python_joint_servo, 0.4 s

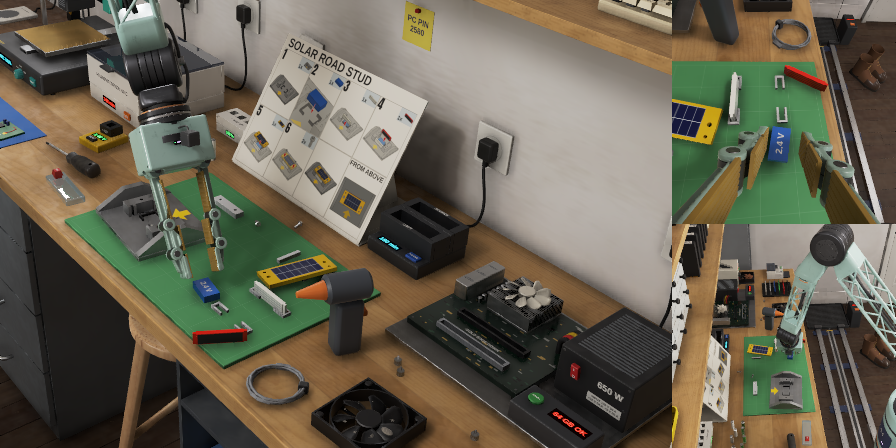R joints 29 39 128 -89 32 -23, 510 -473 69, -11 -55 -83, -98 19 0, 44. Torso joints 155. Base. Camera -215 -1616 977, 57 63 -52, 76 -65 5
arm.servo_j([0.510, 0.680, 2.242, -1.551, 0.556, -0.406])
arm.gripper.move(0.044)
torso.move(0.155)
base.move(0.000, 0.000, 0.000)

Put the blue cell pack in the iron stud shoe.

arm.servo_j([0.525, 0.731, 2.227, -1.631, 0.560, -0.330])
